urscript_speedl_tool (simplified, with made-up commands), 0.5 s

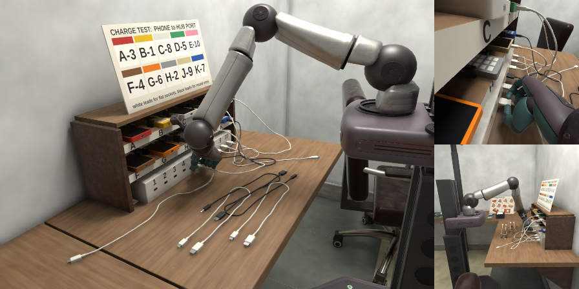R -88 455 951, -40 87 30, 60 0 80, 3, tips 13 34 106, 18 60 109, 7 45 63, -10 43 56, -22 42 51. Base. Camera 479, -2 37 93, 100 5 0

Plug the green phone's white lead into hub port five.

speedl(in_tool([0.012, -0.001, 0.006, -0.01, -0.01, 0.00]), a=5)
rq_move(255)
set_thumb([0.001, 0.001, 0.002])
set_index([0.000, 0.000, 0.000])
set_middle([0.000, 0.000, 0.000])
set_ring([0.000, 0.000, 0.000])
set_little([0.000, 0.000, 0.000])
set_base([0.000, 0.000, 0.000])
